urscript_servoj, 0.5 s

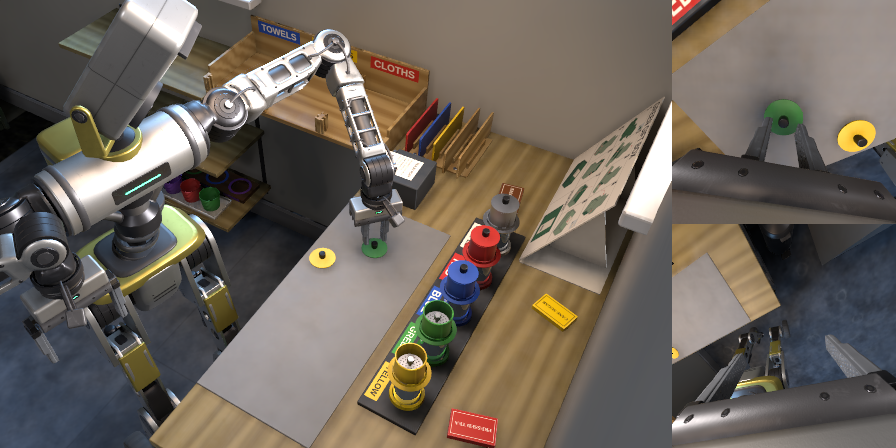R joints 118 64 -83 129 -59 106 -109, 287 -227 349, 0 0 -100, 0 -100 0, 110. L joints 52 95 -82 116 79 -62 -3, 286 433 54, 0 0 -100, -47 -88 0, 32. Torso joints 462. Base. Camera 994 -350 1209, -50 47 -73, 69 72 -2
servoj([2.0550, 1.1126, -1.4439, 2.2569, -1.0326, 1.8511, -1.9056]) # right
rq_move(0) # right
servoj([0.9017, 1.6516, -1.4254, 2.0281, 1.3704, -1.0836, -0.0591]) # left
rq_move(180) # left
set_torso([0.462])
set_base([0.000, 0.000, 0.0000])

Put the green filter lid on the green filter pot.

servoj([0.8699, 1.6155, -1.4505, 1.9933, 1.3366, -1.0354, -0.0448]) # left
rq_move(189) # left
set_base([0.000, 0.000, 0.0001])
